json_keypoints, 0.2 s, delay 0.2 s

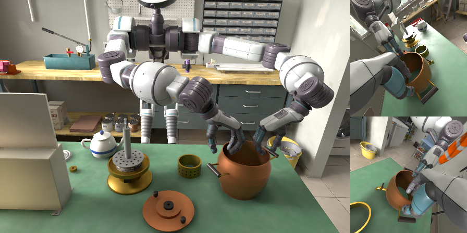R 800 271 1012, -1 1 -100, -17 99 1, 41, tips 21 28 153, 30 89 154, 6 89 154. L 774 447 1000, -2 1 -100, -18 98 1, 30, tips 21 -33 153, 30 -83 154, 6 -83 154. Base. Camera 1518 78 1482, -90 2 -43, 1 100 2
{"right": {"points": [800.4, 269.5, 1132.4, 804.8, 241.0, 1012.0, 794.7, 300.8, 1012.8], "thumb": [21.2, 27.8, 152.8], "index": [29.7, 88.8, 154.4], "middle": [5.7, 88.9, 154.1]}, "left": {"points": [776.1, 445.8, 1119.9, 769.3, 471.5, 1000.2, 778.1, 422.3, 999.6], "thumb": [21.4, -32.8, 153.4], "index": [29.8, -83.2, 154.3], "middle": [5.6, -83.2, 154.4]}, "base": [0.0, 0.0, 0.000]}

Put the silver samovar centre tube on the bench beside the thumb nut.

{"right": {"points": [771.3, 199.5, 1159.9, 769.3, 170.8, 1039.5, 771.9, 231.7, 1040.3], "thumb": [21.7, 28.2, 152.5], "index": [29.6, 89.0, 154.4], "middle": [5.7, 88.8, 154.2]}, "left": {"points": [775.0, 404.5, 1157.8, 766.3, 429.5, 1038.1, 778.6, 381.3, 1037.5], "thumb": [21.5, -33.4, 153.6], "middle": [5.4, -83.1, 154.5]}, "base": [-0.1, -0.2, 0.000]}
